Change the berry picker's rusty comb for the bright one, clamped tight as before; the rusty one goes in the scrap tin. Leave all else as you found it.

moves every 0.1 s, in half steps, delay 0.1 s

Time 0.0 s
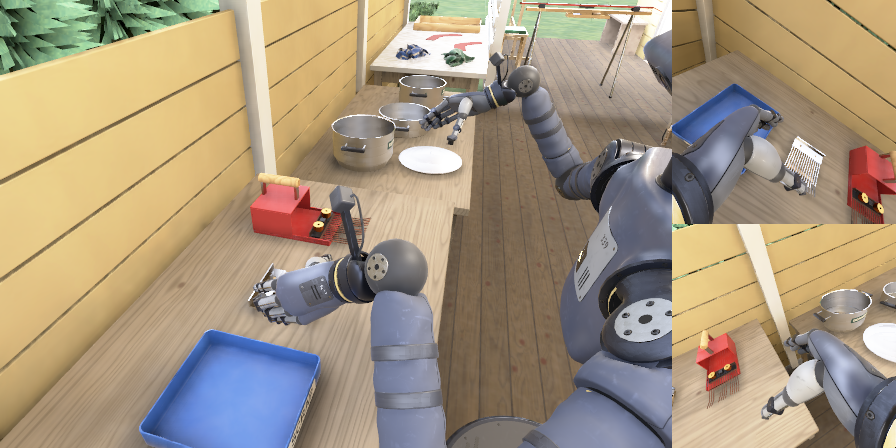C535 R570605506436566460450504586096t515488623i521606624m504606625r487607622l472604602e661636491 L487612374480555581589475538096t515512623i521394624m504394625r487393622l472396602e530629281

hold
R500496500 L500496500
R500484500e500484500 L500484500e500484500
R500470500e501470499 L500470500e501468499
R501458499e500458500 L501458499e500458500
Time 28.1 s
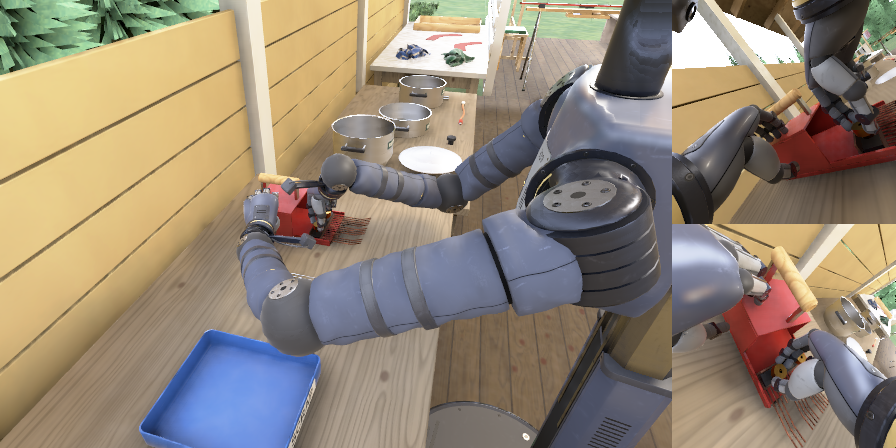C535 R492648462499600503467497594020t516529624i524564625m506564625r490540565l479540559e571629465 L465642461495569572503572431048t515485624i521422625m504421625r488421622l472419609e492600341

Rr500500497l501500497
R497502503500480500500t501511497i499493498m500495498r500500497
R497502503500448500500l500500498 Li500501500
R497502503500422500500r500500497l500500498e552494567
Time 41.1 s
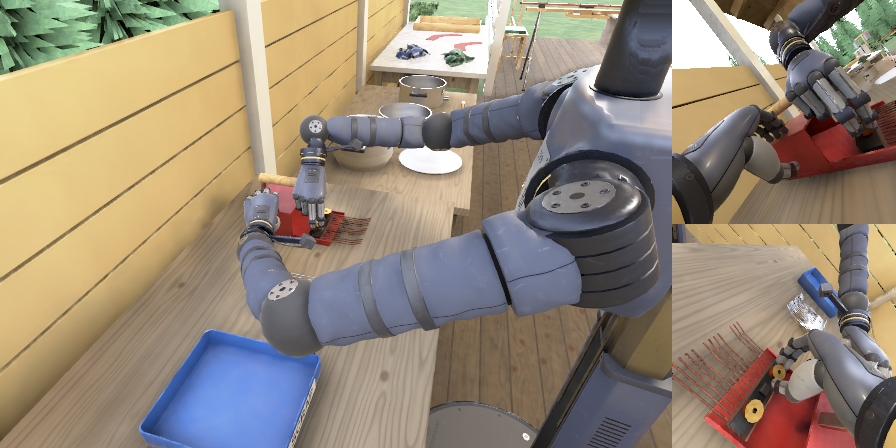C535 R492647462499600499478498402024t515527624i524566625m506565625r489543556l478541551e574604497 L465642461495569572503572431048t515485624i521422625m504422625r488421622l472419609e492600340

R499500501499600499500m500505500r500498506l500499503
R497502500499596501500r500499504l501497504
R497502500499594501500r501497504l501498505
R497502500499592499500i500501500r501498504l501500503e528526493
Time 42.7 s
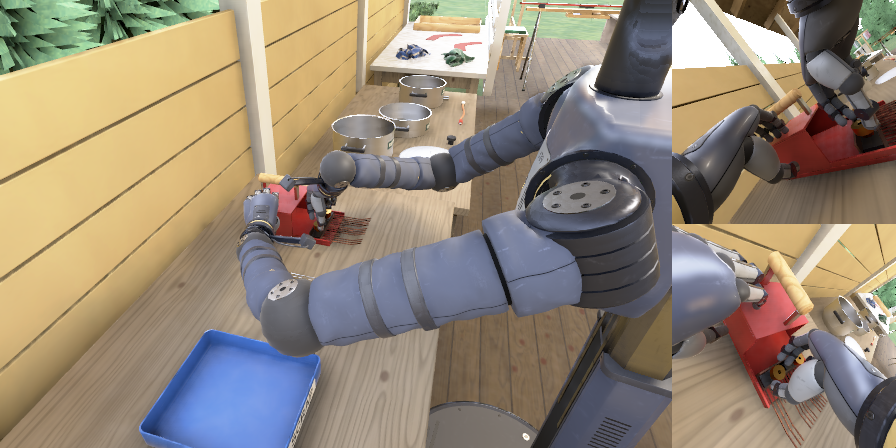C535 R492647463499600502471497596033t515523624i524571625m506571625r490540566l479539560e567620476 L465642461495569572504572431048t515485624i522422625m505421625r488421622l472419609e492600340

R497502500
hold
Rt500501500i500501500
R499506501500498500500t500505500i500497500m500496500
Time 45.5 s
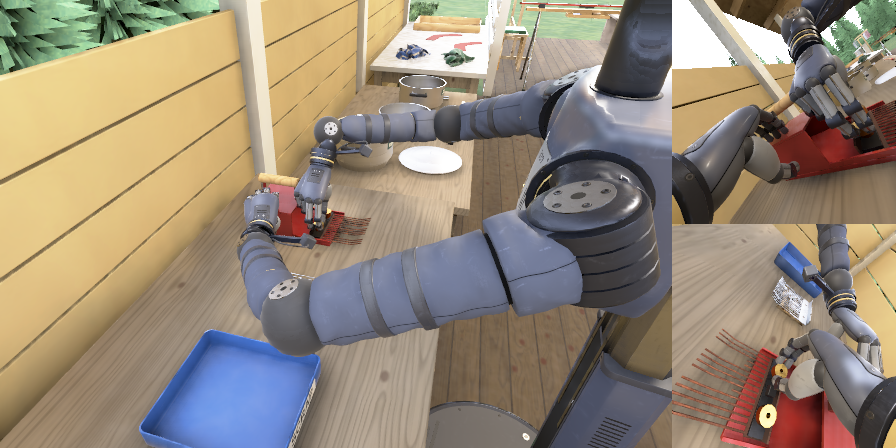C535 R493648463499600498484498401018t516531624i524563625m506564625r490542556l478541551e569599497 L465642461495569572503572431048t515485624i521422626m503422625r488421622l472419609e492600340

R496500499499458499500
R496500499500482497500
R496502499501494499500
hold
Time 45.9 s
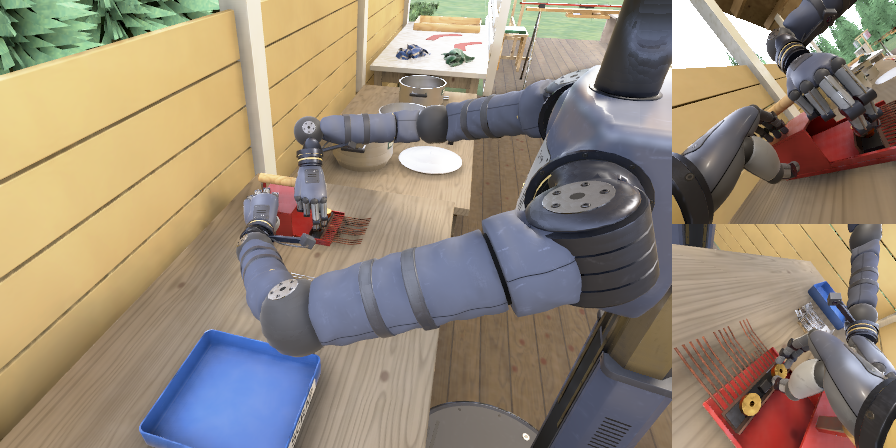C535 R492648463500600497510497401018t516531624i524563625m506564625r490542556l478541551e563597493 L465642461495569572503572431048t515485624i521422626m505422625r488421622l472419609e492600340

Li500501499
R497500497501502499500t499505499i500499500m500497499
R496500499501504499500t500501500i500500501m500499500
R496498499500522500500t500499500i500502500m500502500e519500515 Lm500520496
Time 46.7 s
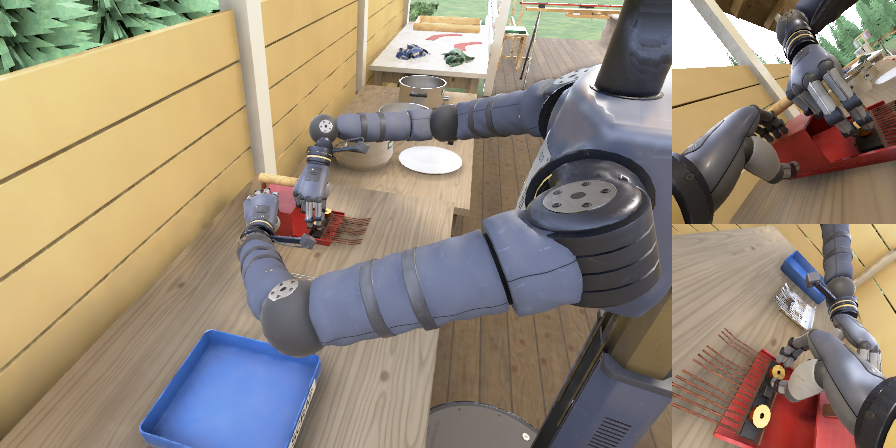C535 R492647462499600498455498411028t516526624i524568625m507569625r490542556l478541551e577599502 L465642460495569572503572431048t515485624i521422625m504421625r488421622l472419609e492600340

R499502501500594500500t499497500r500499505l501498505
R497504497499590501500e548536501 Li501501501m501521495
R497504497500592500500i500501500r500500502e537576469
R496502502499596499500r500500502l501500502e520576458
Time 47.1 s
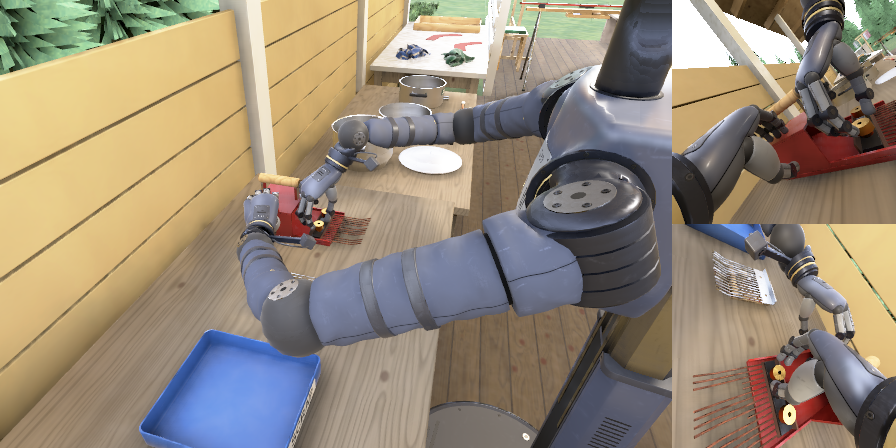C535 R493647462498600500408498461032t515523624i524570625m507571625r490541562l478539556e588608502 L465642460495569572503572431048t515485624i522422626m504421626r488421622l472419609e492600340

R496504504500602500500 Li500501500
R496504504501604499500r500500502l500500502
R494502503501606499500r500500502l500500502
R496504502501606499500r500500502 Li499501500m500521494
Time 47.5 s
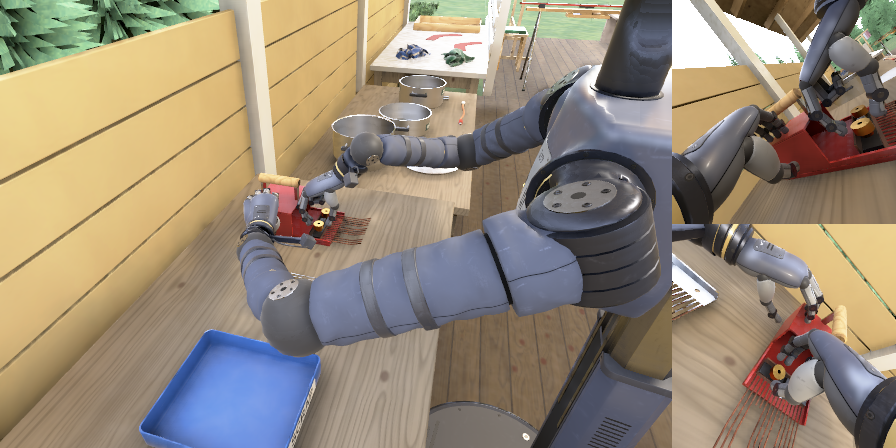C535 R492646462497600501407497536033t515523624i524571625m507571625r490541564l478539558e585619491 L465642460495569572504572431048t515485624i522422626m504421625r488421622l472419609e492600340

R497506500500606497500r500500502l500500502
R496504502500602497500
R497504500501582499500
R499504501501556496500
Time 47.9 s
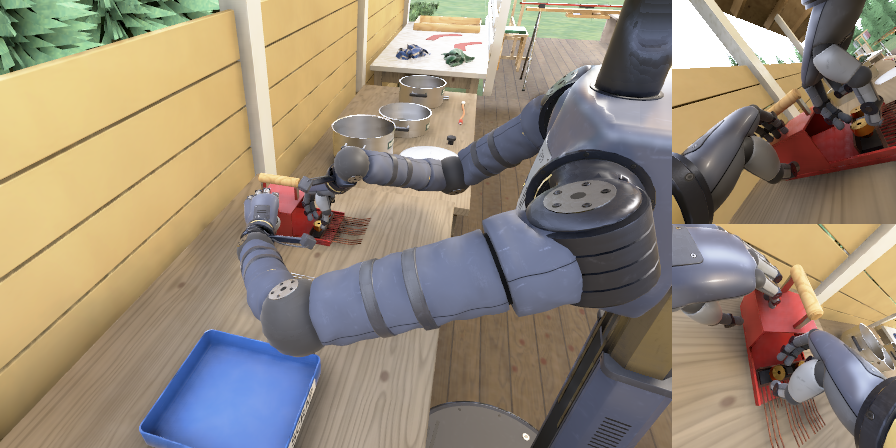C535 R492646462497600502454497589033t515523624i524571625m507571625r490541566l478539560e573625475 L465642461495569572503572431048t515485624i521422626m504422625r488421622l472419609e492600340

R499504501501530496500 Li500501499
hold
hold
hold
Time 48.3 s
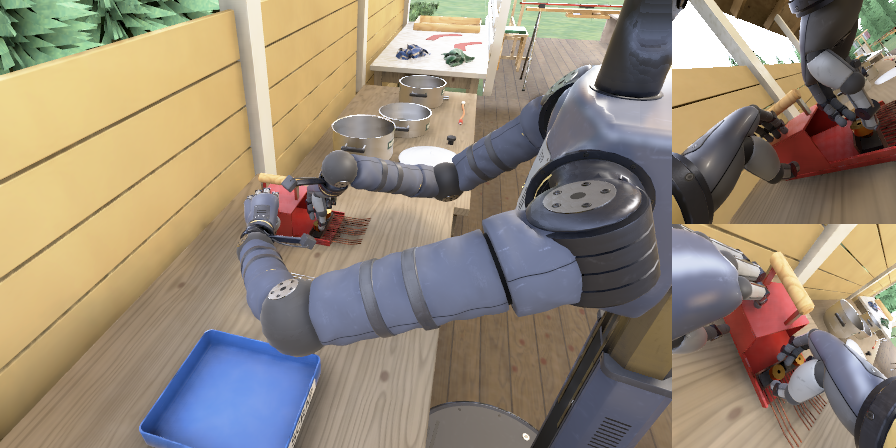C535 R492646462499600503466497594033t515523624i524571625m507571625r490541566l478539560e570625472 L465642461495569572503572431048t515485624i521422625m503422625r488421622l472419609e492600340

R499510501499498499500t500504500i500496500m500496500
R497514503499496499500
R497512503500494500500t500504500i500496500m500496500 Li501501501
R496506502500494500500t500503500i500496500m500495500
R496502502500496500500t500503500i500496500
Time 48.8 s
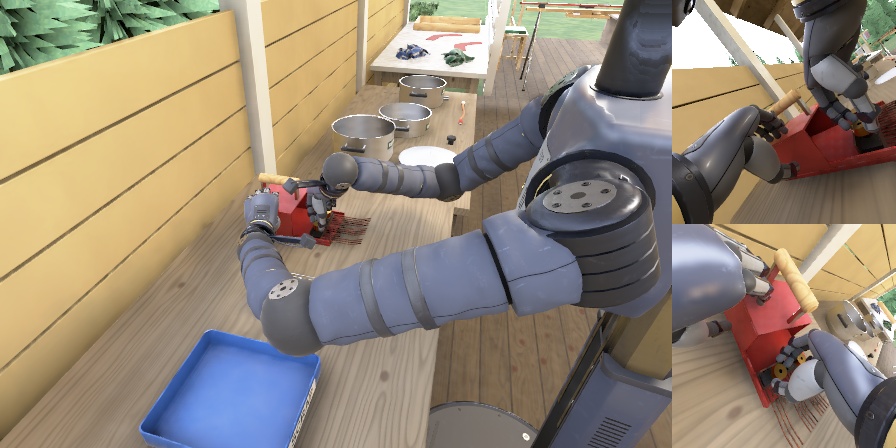C535 R492648462499600502463497593025t515527624i524567625m507566625r490541566l478539560e571626472 L465642461495569572503572431048t515485624i521422625m503422625r488421622l472419609e492600340

R497502503500496500500t500503500 Li500501500
R499502501500496500500t500501500i499500500m500499500
R499502501499490499500t500505499i499498500m500498499r500500498l501501498
R496502502499462499500t500507498i499497499m500497498r500500497l501501497e524492536 Lm502520495
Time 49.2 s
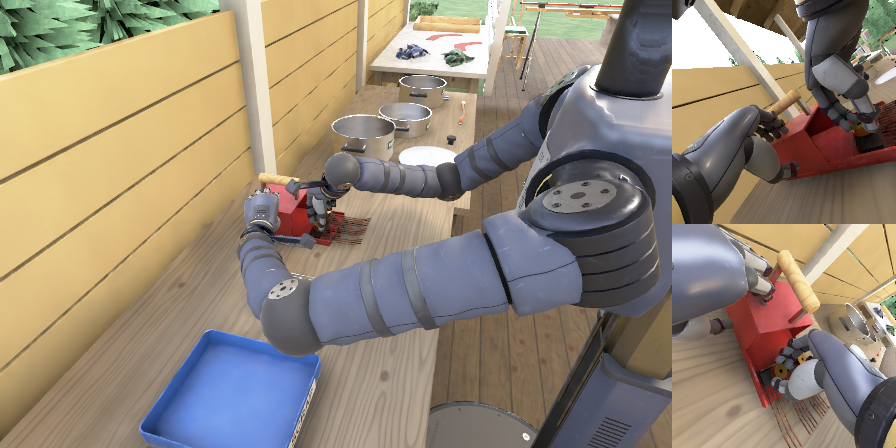C535 R492648462499600502460497592021t515528624i524565625m507564626r490541566l478539560e572626473 L465642461495569572503572431048t515485624i521422626m504422625r488421622l472419609e492600340

R496502502500432500500t500508498i500495499m500495498
R497502503500412500500r500500497l501500497
R499502501500402500500t500508498r500500497
R499502501499398499500t500509498i499496499l501500498e557460574 Li499501499
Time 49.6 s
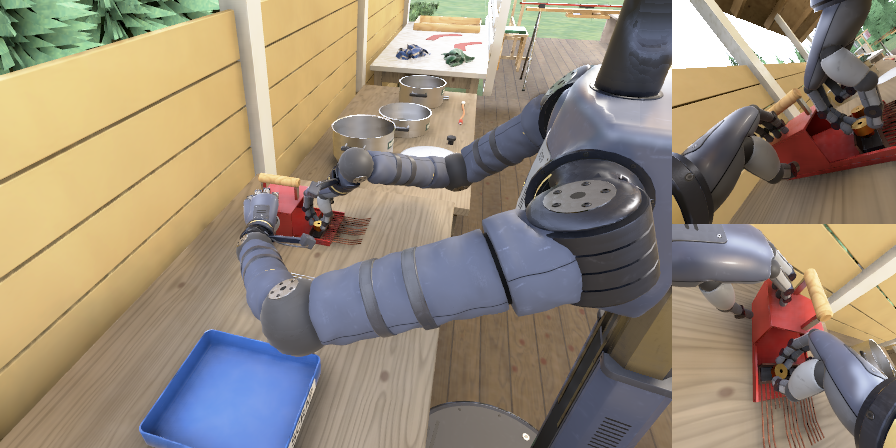C535 R492648462499600502418498558019t515529624i524563625m507563625r490541562l479539556e583622487 L465642461495569572503572431048t515485624i521422626m505422625r488421622l472419609e492600340

R499502501497398500500t500510498i499495499m499495499r500500497l500500498 Lm500520495
R499502501497400500500i499494498l500500498
R499502501497402500500r500501497l500500498
R496502502497406500500r500501497l500501498e494452533
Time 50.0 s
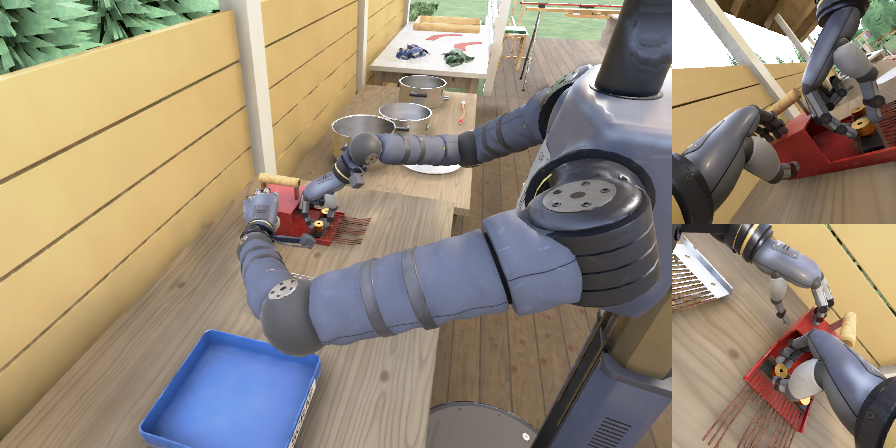C535 R493648462498600501401498484018t515530624i524564625m506563625r490541559l479540554e589611500 L465642461495569572504572431048t515485624i521422625m504422625r488421622l472419609e492600340

R496502502497410500500t500509497m500494497
R497502503499410499500 Li500501501
R496502502500406500500t500510497i499495499m501495498r500501499l500501499
R496502502500400500500
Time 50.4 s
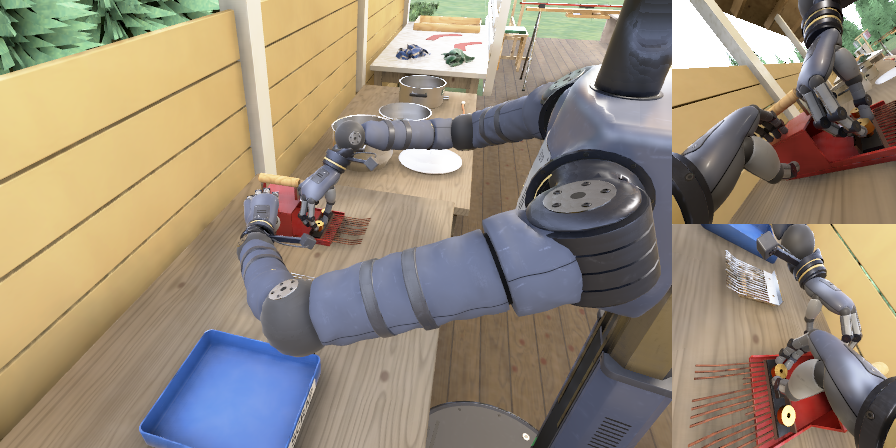C535 R493648463499600499434499425018t516530624i524563625m505563625r490541557l478541552e581605501 L465642461495569572503572431048t515485624i520422625m504422625r488421622l472419609e492600340

R496502502499398499500 Li501501500
R496502502497410500500
R497502500499432501500
R497500500500458500500
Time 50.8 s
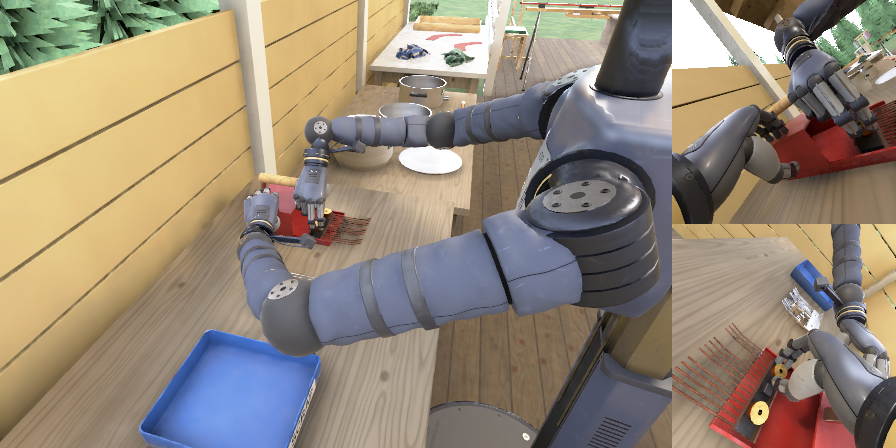C535 R492648463499600497498497400018t516530624i524563625m506562625r490542556l478541551e566601493 L465642461495569572503572431048t515485624i521422626m504422625r488421622l472419609e492600340

hold
hold
hold
Rt499505499i500498499m500498499
R497500500500508500500t501500500i500499500m500499500
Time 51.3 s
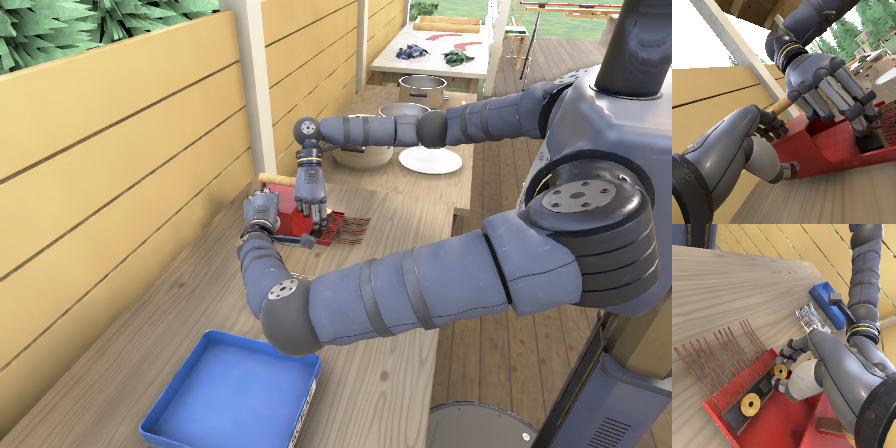C535 R492648463500600497510497401018t516529624i524563625m506562625r490542556l478541551e563600491 L465642461495569572503572431048t515485624i521422626m504422625r488421622l472419609e492600340

R499496501500538500500t500499500i500502500m500502500
R497494503500570500500t500498500i500503500m500503500
R499498504500590500500t500497500i500504500m500505500e580516544
R500500503500600500500t500495500i500507500m500507500r500499502l500499501
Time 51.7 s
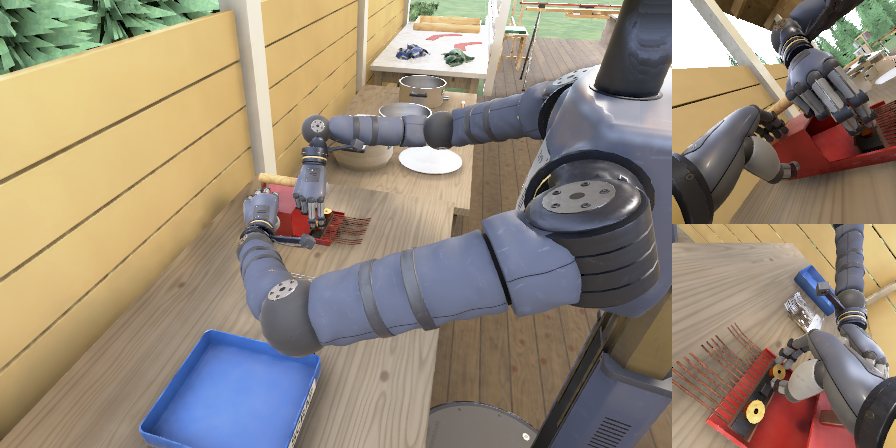C535 R492647462499600498473498404023t516527624i524565625m506565625r490542556l478541551e575603498 L465642461495569572503572431048t515485624i521422626m504422625r488421622l472419609e492600340

R500502500500600500500t499496500r500497503l501497503e575522525 Li499501499
R499502499500596500500r500499506l501498505e558542499
R497504500499594499500r500499504
R496504502499596501500r500500503 Li500501500
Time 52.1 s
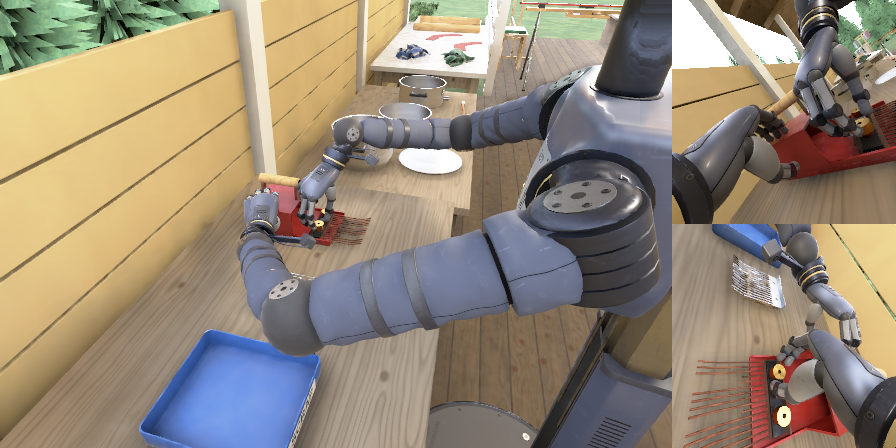C535 R493647462498600500415498447033t515523624i524571625m506571625r490540561l479539555e588610500 L465642461495569572503572431048t515485624i520422625m504422625r488421622l472419609e492600340

R496502502500598500500r500500502l500500502
R496502502500602500500r500500502e484548455
R494504500501604499500r500500502l500500502 Lm501519496
R496504502501604499500r500500502 Li501501501
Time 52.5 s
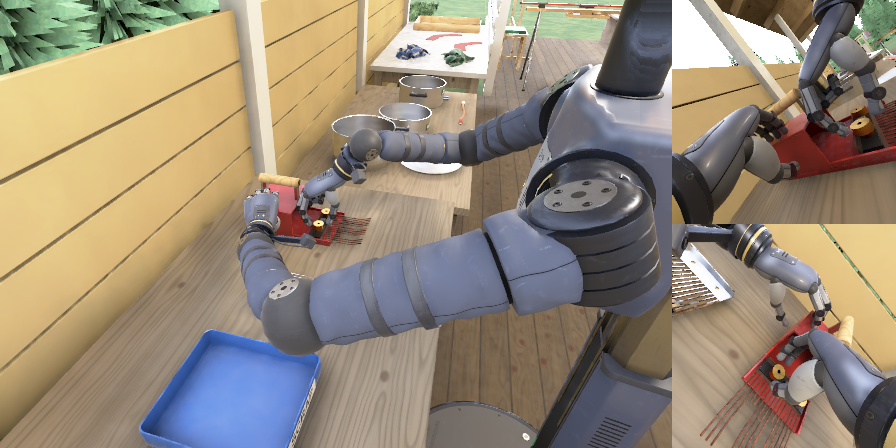C535 R493646462497600500402497519034t515522624i524571625m506571625r490540564l478539557e586619492 L465642461495569572503572431048t515485624i521422625m504422625r488421622l472419609e492600340

R496504502501606499500r500500502l501500502
R496504502500606497500
R497504500500590497500e435512432
R497504500501566496500
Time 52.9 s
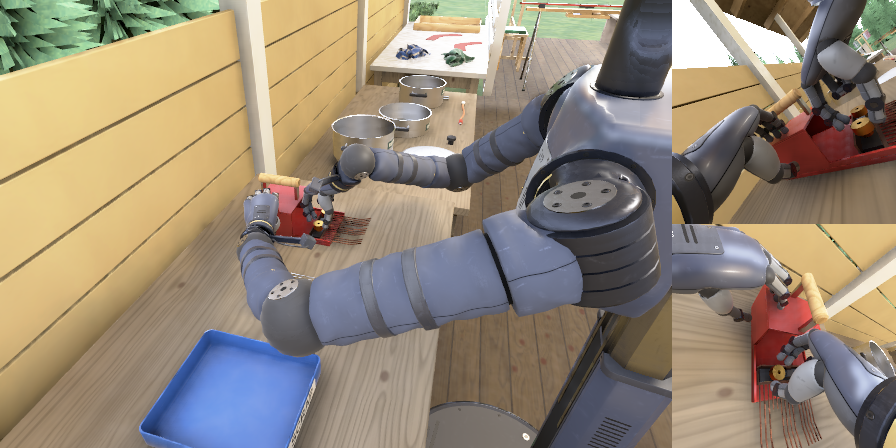C535 R492646462498600501444498583034t515522624i524571625m506571625r490540566l479539559e574625476 L465642460495569572503572431048t515485624i521422626m504421625r488421622l472419609e492600340

R499504501501540496500 Lm500520495
R499504501
hold
R497504503500500500500 Li500501499
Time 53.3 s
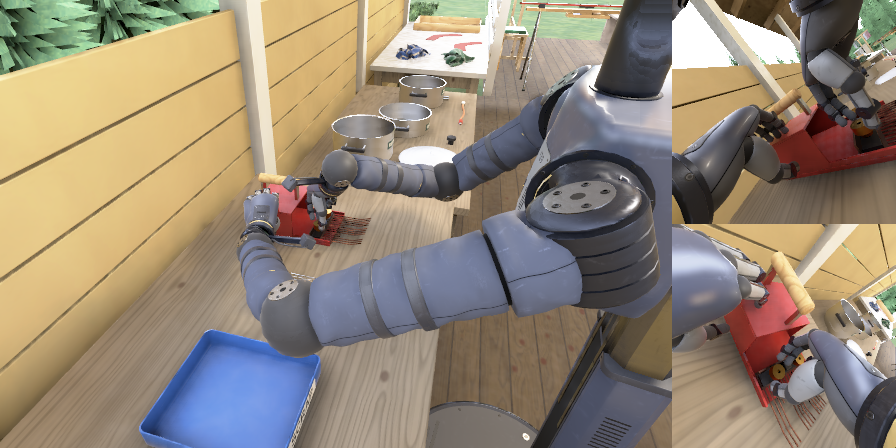C535 R492646462499600502466498594034t515522624i524571625m506571625r490540566l479539560e570625472 L465642460495569572503572431048t515485624i521422626m504421625r488421622l472419609e492600340

Lm501520495
Rt500501500i500499500 Li499501499
R496506502t500505500i500495500m500495500
R496512502499496499500
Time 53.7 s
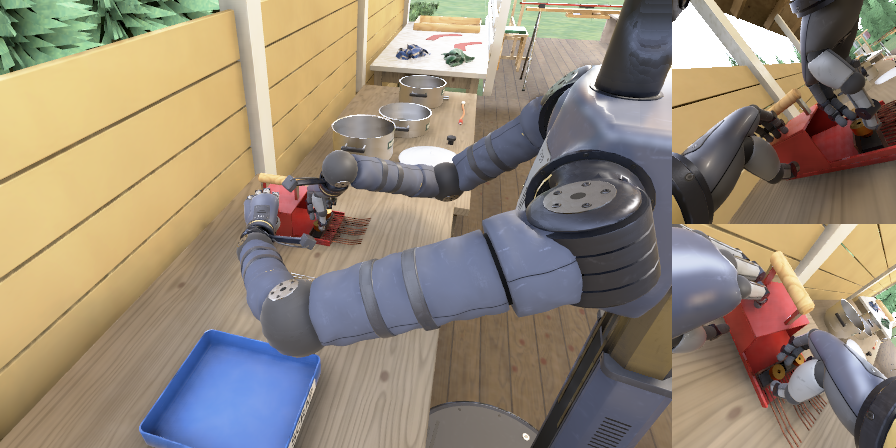C535 R492647462499600502466497594031t515524624i524570625m506570625r490540566l479539560e570625472 L465642461495569572503572431048t515485624i521422625m504421625r488421622l472419609e492600340

R496514502499494499500t500505500i500495500m500495500
R497508503501496499500t500505500i500495500m500495500 Li500501501
R497504503500496500500t500502500i500499500m500499500
R497502503500496500500t500505498i499498499m500497499r500500499l500500499
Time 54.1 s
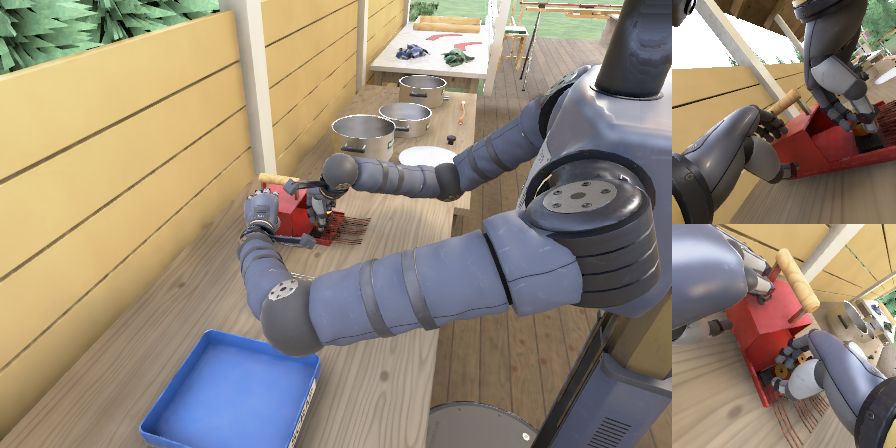C535 R492648462499600502463497593021t515529625i524564625m506565626r490540566l479539560e571625472 L465642461495569572503572431048t515485624i521422626m504421625r488421622l472419609e492600340

R497502503500496500500t501509497i499497499m500496498r500500497l500500497
R497502503500494500500t501510497i499496499m500495498
R497502503500474500500i500496499r500500497l501500497 Li501502500
R497502503499444499500r500500497l501501497 Lm501520494
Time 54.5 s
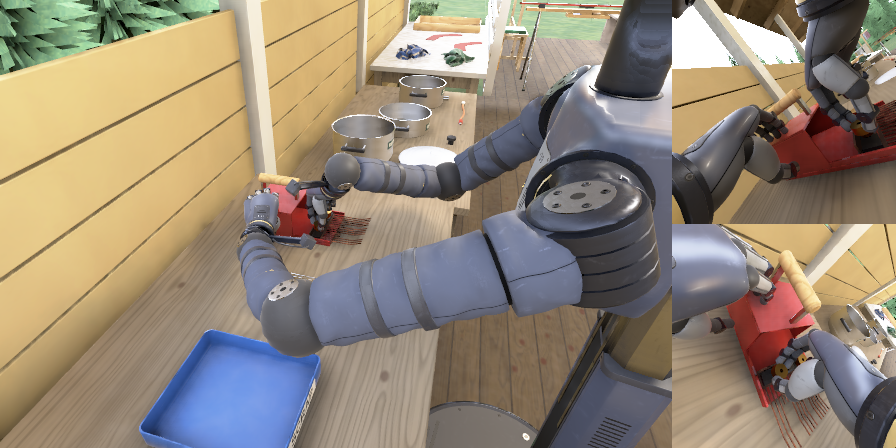C535 R492648462499600503453497588018t516530624i523563625m506564625r490540563l479539557e573625475 L465642460495569572503572431048t515485624i521422626m504421625r488421622l472419609e492600340

R497502503499420499500t499510498r500500497e554484566
R497502503500404500500r500500497l500500498
R497502503499398501500r500500497l500500498 Li500501499
R497502503497398500500
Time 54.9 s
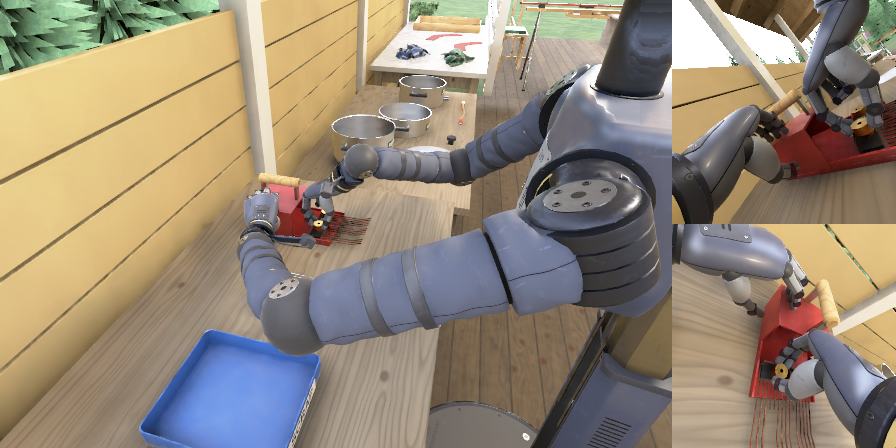C535 R492648462498600502408498539018t516530624i524563625m506564625r491540559l479539553e585621490 L465642461495569572503572431048t515485624i521422626m504422625r488421622l472419609e492600341

R497502503499400499500 Lm501520495
R497502503499400501500m500495498r499501498l500501499
R497502503497404500500
R494502503497408500500e483452528
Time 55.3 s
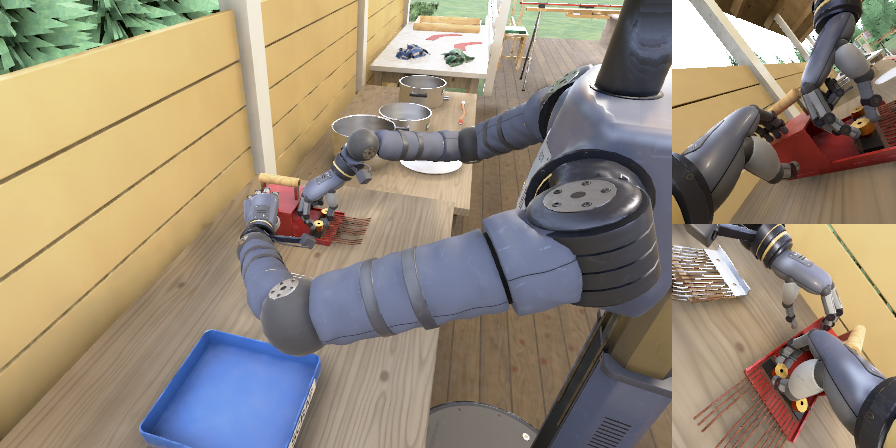C535 R493648462498600500406498466018t516531624i524563625m507564625r490541557l479540552e589611500 L465642461495569572503572431048t515485624i521422625m504422625r488421622l472419609e492600340

R494502503497408500500i499496499r500502499l500501499
R494502503499406501500
R494502503500404500500 Li499501500
R496502502499400499500 Li499501501
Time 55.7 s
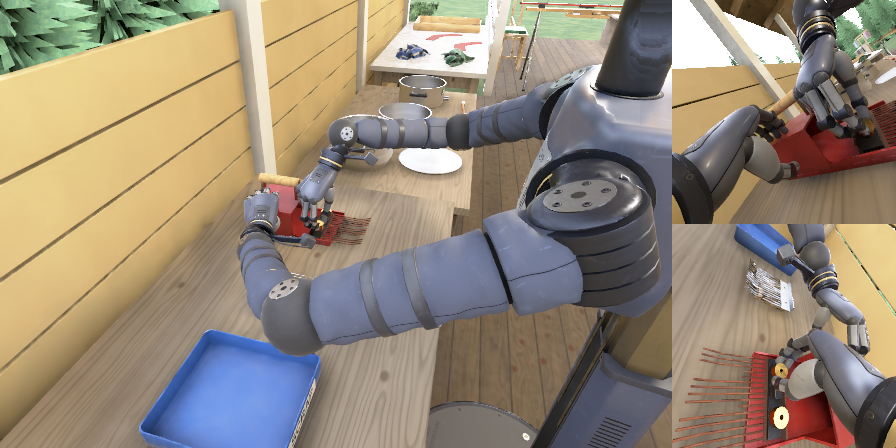C535 R493648463498600499451498413018t516530624i524563625m507564625r490542556l478541551e579605500 L465642461495569572503572431048t515485624i521422625m504422625r488421622l472419609e492600340

R494502500499402499500
R494502500499422499500
R497500500500448500500 Li500501500
R497500500501474499500
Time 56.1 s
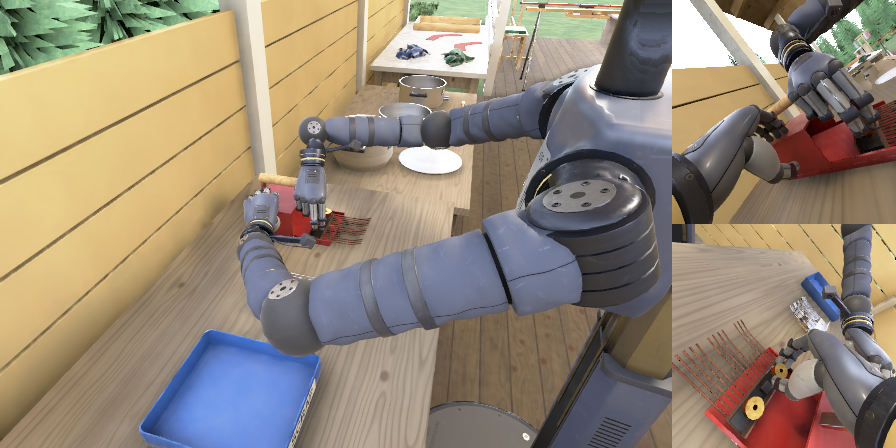C535 R492648463499600497506497400018t516530624i524563625m507564625r490542556l478541551e565600492 L465642461495569572503572431048t515485624i521422626m504422625r488421622l472419609e492600340

hold
Lm501520496
hold
Rt498507498i500497499m500497499
Rt500502500i500499500m500499500
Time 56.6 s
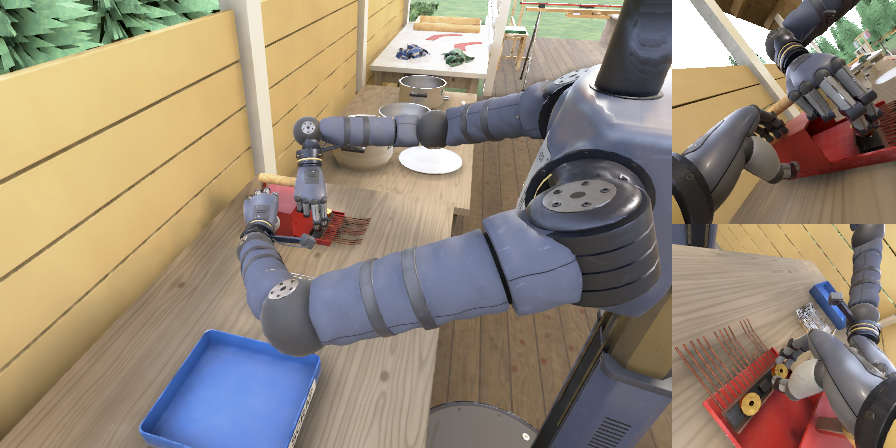C535 R492648463500600498510498401018t516530624i524563625m507564625r490542556l478541551e563600491 L465642461495569572504572431048t515485624i521422626m505421625r488421622l472419609e492600340

R497500500500510500500t500499500i500501500m500501500 Li501501499m500520495
R497498500500542500500t500498500i500503500m500502500
R497496503500574500500t500498500i500504500m500504500
R499498504500592500500t500496499i500505500m500505500e582518543
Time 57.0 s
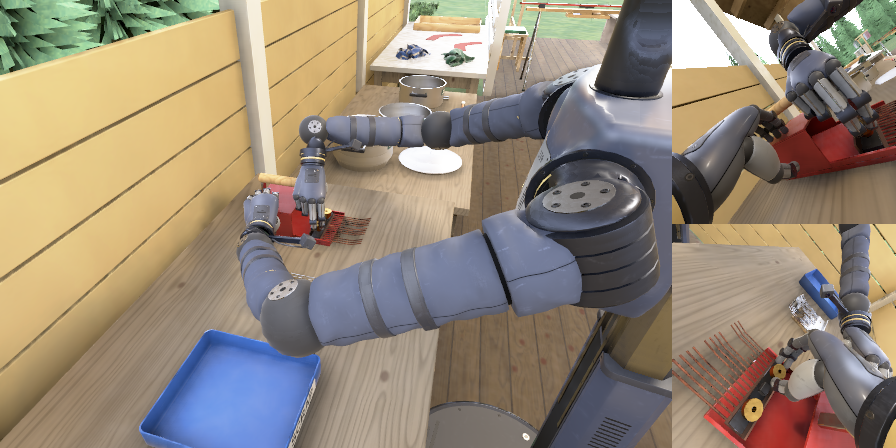C535 R492647462499600499480499402024t516527625i524565625m507566625r490542556l478541551e571603496 L465642461495569572503572431048t515485624i522422625m504421625r488421622l472419609e492600340

R500500503500600500500t499495499i500505500m500504500r500498503l501498503
R500502500497600500500t499496500m500503500r500498506l500498505e573520524
R497502500497596500500r500499505l500499504 Li500501501
R496502502500592500500r500500503l500500502 Li499501501
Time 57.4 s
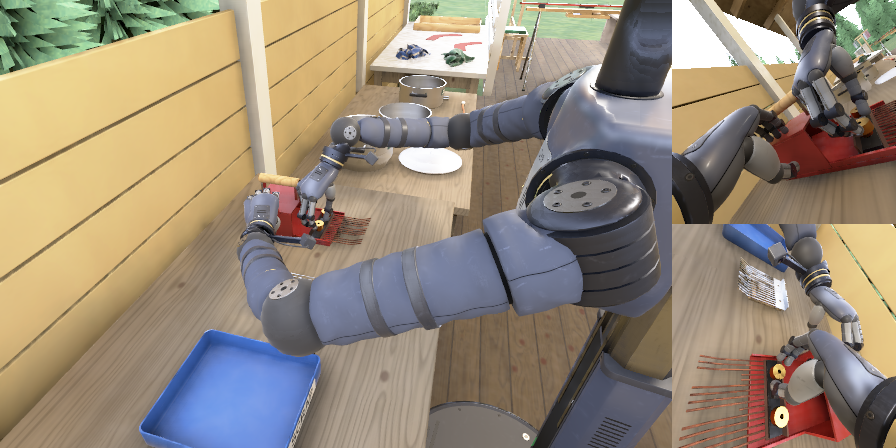C535 R493647463498600499419498442033t515522624i524570625m507570625r490540561l478539555e586606502 L465642461495569572503572431048t515485624i522422625m504421625r488421622l472419609e492600340

R497502500500588500500r500500502l501500502
R497504500500592500500r500500502e505540474
R496504502500600500500r500500502l500500502
R494504503500606500500r500500502l500500502
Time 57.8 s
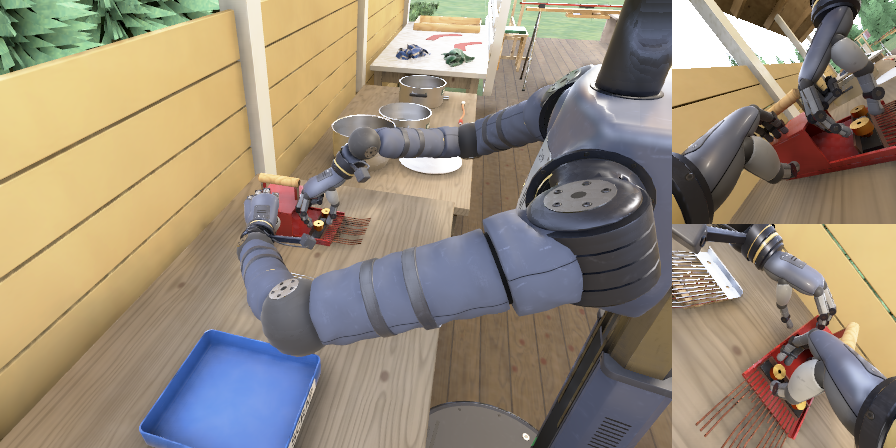C535 R493647462498600501400498509033t515522625i524570625m507571625r490540563l479539557e588614497 L465642461495569572503572431048t515485624i521422626m504421625r488421622l472419609e492600340

R494502503500608500500r500500502
R496504502500608497500r500500502
R496504502500606497500l500500501e425526422
R496504502501596499500
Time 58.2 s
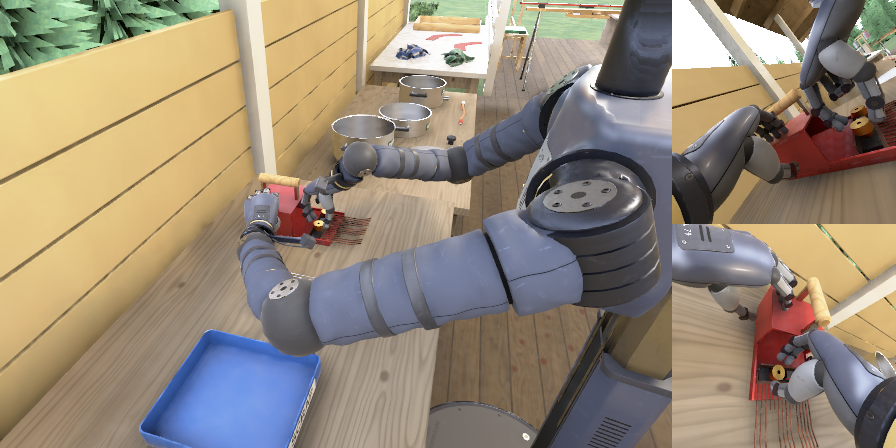C535 R492646462498600501437498578033t515522625i524570625m507571625r490540566l478539559e576622482 L465642461495569572503572431048t515485624i521422626m504421625r488421622l472419609e492600340

R496504502503574497500
R499504501501546496500e463492469 Li500502499
R499504501500520497500l501500500
Lm501520495
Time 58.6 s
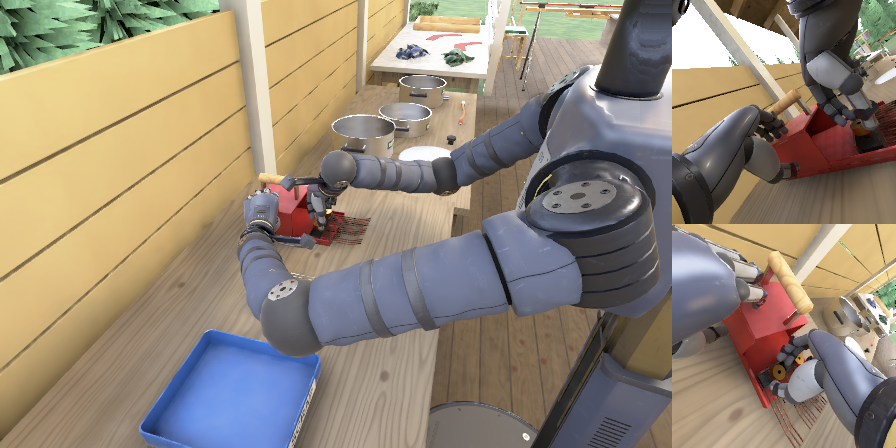C535 R492646462499600503471497596033t515522625i524570625m507571625r490540566l478539559e568622474 L465642461495569572503572431048t515485624i521422625m504422625r488421622l472419609e492600341

hold
Li501501500
R496506502t500506500i500497501m500496501
R496512502499498499500
R499514501499496499500i500496500m500495500
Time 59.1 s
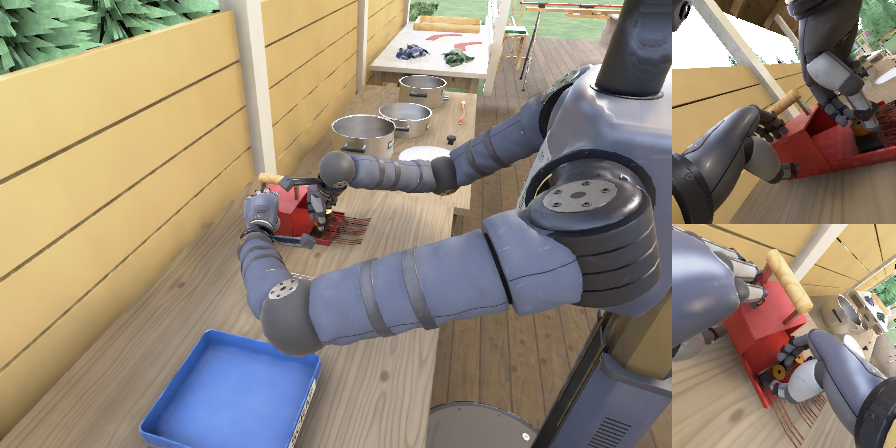C535 R492647462499600502471497596029t515525625i524569626m507569626r490540566l479539559e568622474 L465642461495569572503572431048t515485624i522422625m504422625r488421622l472419609e492600340

R499510501501494499500i500496500
R497504503501494499500t500505499i499496499m499497499r500500499 Li499501500
R497502503500496500500t500509498i499495499m499496499r500500497l500500498
R496502502499496501500t501512497i499495499m499495498
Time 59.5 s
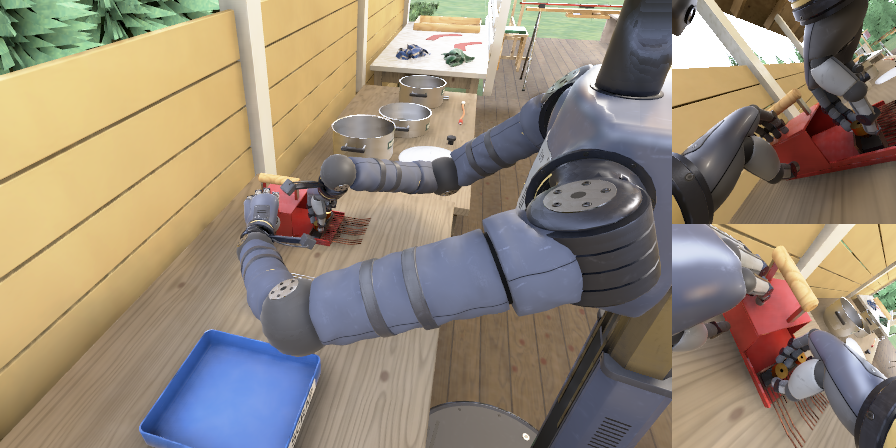C535 R492648462500600503467497594021t515528624i524564625m506565625r490540566l479539559e569623475 L465642461495569572503572431048t515485624i521422625m504422625r488421622l472419609e492600340

R496502502499496499500r500500497l501500497
R497502503499482499500t501511497i500495499m500495499r500500497
R497502503500454500500r500500497l501500498 Li500501501
R497502503500430500500i499494498r500500497l500500498
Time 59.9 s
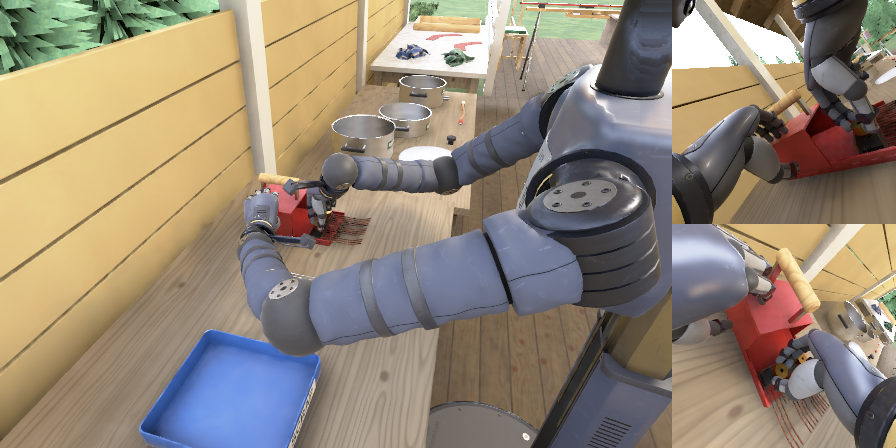C535 R492648462499600502456498590018t516530624i524564625m506563625r490540562l479539556e573622479 L465642461495569572503572431048t515485624i521422625m504421625r488421622l472419609e492600341

R497502503500416500500r500500497l500500498e555478570
R497502503500408500500 Lm501520495
R497502503499406499500t500511497r500501497l500501498
R497502503497406500500
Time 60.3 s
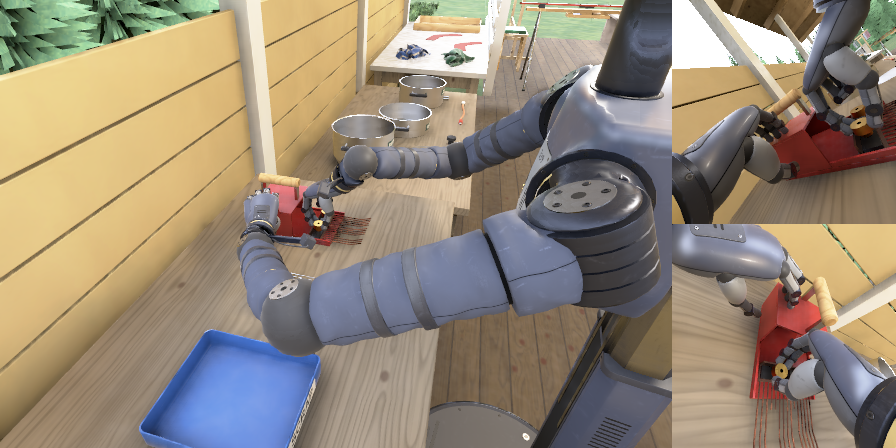C535 R492648462499600503411498545018t516530624i523564625m506563625r491540559l479540554e584617493 L465642461495569572503572431048t515485624i521422626m504422625r488421622l472419609e492600340

R497502503497408500500 Li500501499
R497502503497408500500t499511497r499501499l500501499
R496502502497410500500
R494502503497418500500
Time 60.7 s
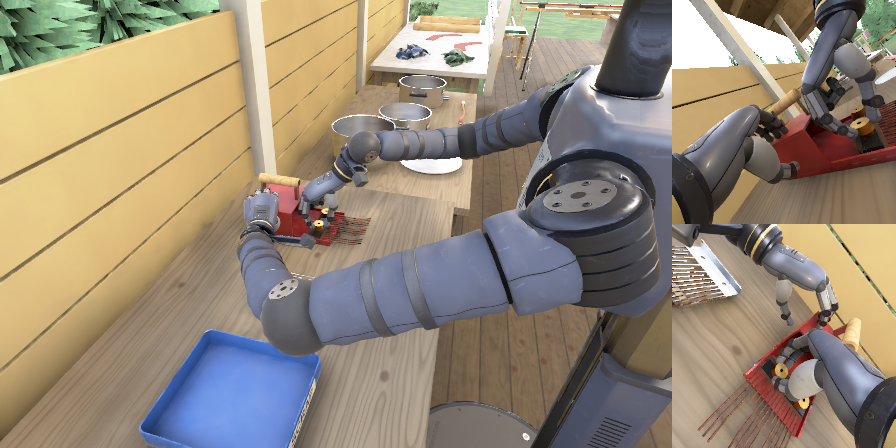C535 R493648462498600501403498476018t515530624i523564625m506563625r490541557l479541552e589608502 L465642461495569572503572431048t515485624i521422625m504422625r488421622l472419609e492600340

R494502503499436501500m500496498r500501499l500501499
R496500502499458501500
hold
R496498502
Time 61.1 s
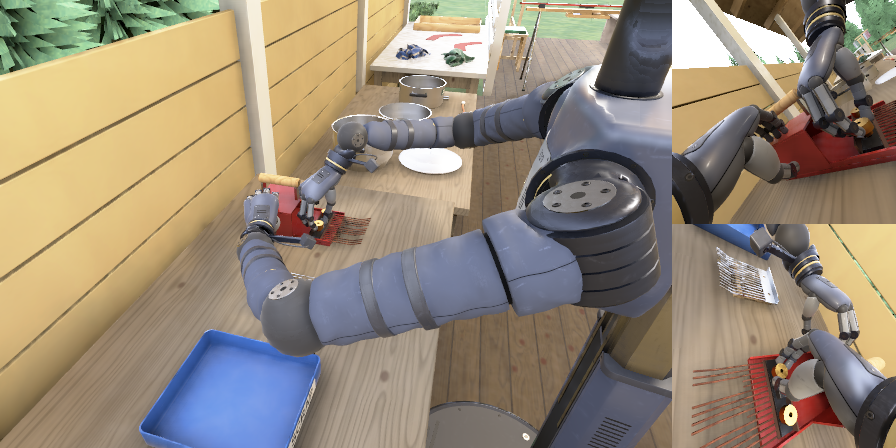C535 R492648462497600499421497439018t515530624i523563625m506563625r490542556l478542551e586605503 L465642461495569572503572431048t515485624i521422625m504422625r488421622l472419609e492600340

R496496502
R496496502501500499500
Rt501507498i500497499m500497499r500501500
Li501502500
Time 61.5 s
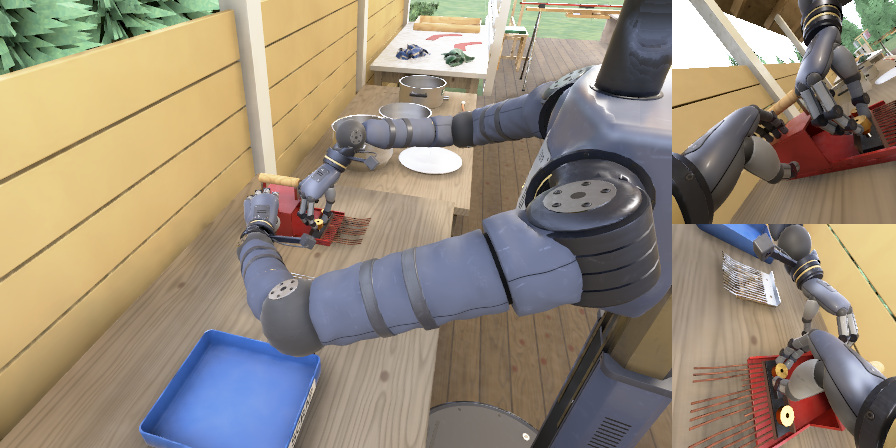C535 R492647462498600499421498439018t515530624i523564625m506563625r490542556l478542551e586604503 L465642461495569572503572431048t515485624i521422625m504422625r488421622l472419609e492600340

hold
hold
R499500501
R497496503
